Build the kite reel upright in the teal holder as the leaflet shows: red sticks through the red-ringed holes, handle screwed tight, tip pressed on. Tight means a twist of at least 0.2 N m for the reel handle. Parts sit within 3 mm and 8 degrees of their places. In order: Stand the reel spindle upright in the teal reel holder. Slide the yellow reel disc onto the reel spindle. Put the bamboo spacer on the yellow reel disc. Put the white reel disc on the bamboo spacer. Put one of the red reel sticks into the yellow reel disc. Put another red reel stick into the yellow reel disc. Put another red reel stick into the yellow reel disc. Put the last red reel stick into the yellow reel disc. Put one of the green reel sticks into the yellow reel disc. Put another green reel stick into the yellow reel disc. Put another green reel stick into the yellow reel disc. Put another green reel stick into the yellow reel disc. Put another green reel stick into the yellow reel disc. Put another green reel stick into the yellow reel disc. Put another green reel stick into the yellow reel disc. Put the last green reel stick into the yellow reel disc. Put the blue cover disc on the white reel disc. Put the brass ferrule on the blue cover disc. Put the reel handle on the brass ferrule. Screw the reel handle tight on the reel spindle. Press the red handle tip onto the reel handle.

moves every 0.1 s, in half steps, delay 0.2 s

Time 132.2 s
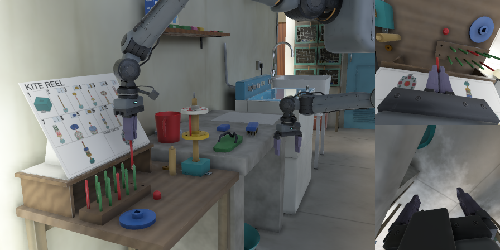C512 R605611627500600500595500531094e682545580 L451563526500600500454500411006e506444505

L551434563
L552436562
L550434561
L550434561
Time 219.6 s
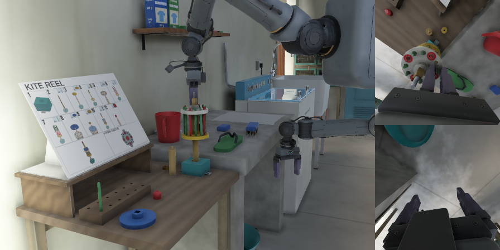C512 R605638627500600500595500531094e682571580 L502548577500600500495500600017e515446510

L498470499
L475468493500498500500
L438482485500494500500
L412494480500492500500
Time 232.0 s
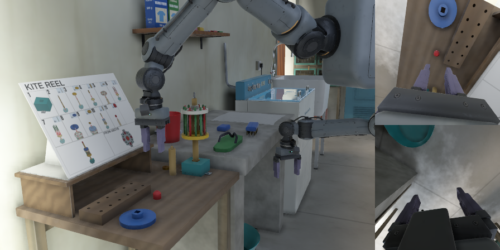C512 R605638627500600500595500531094e682571580 L470572511500600500405500531037e522454486

L480556420499476502500
L480556420499478502504
L481556418500478500500
L483554425500478500500
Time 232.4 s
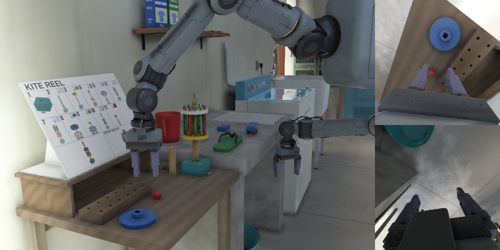C512 R605638627500600500595500531094e682571580 L465586491500600500401500511044e519462484

L486540443499484502500
L491526464499490502500
L494512482
hold
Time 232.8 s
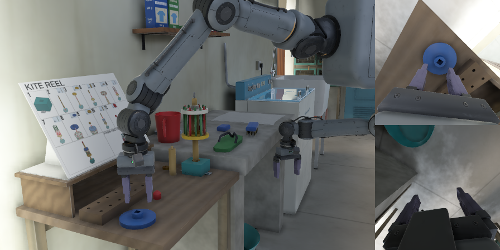C512 R605638627500600500595500531094e682571580 L461597475500600500400500496048e516472484

hold
hold
L500506500
L500512500
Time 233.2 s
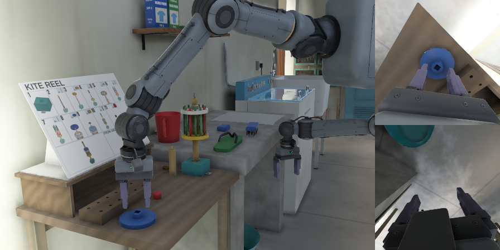C512 R605638627500600500595500531094e682571580 L460599473500600500400500494048e515474484

L499520502500498500500
L499526502
L500526500
L500522500
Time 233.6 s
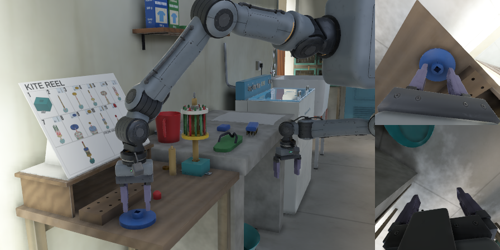C512 R605638627500600500595500531094e682571580 L460602473500600500400500493048e514476485

L500514500
hold
hold
L500500500500500500460
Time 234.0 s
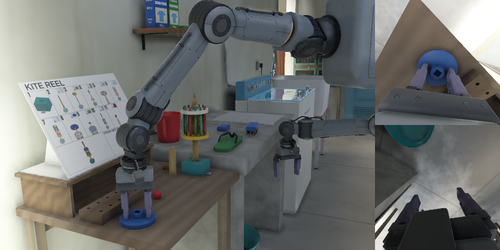C512 R605638627500600500595500531094e682571580 L460606473500600500400500493048e513479486

L500500500500500500460
L500500500500500500460
L500500500500500500460
L500500500500500500469
hold
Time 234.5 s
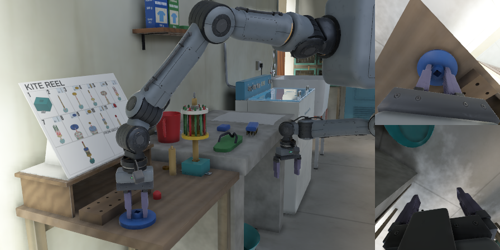C512 R605638627500600500595500531094e682571580 L460606473500600500400500493030e513479486

L500494500
L500470500
L503446505
L513430528
L523426554500502500500
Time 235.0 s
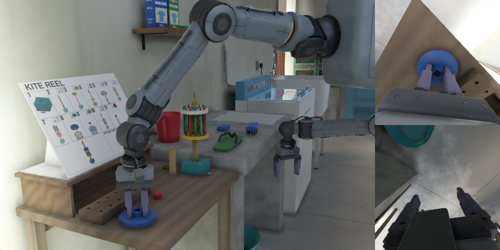C512 R605638627500600500595500531094e682571580 L460603473500600500400500493030e514477485

L529426568
L532428573501502498500
L534428573
L534428575501502498500
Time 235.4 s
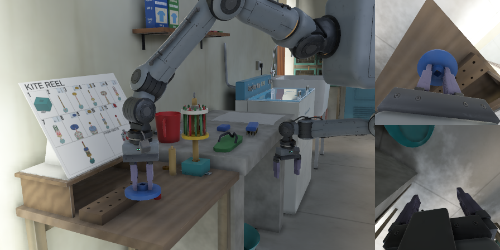C512 R605638627500600500595500531094e682571580 L464587483499600500400499494030e520463482

L534428575
L532430573
L532430575501502498500
L534428575
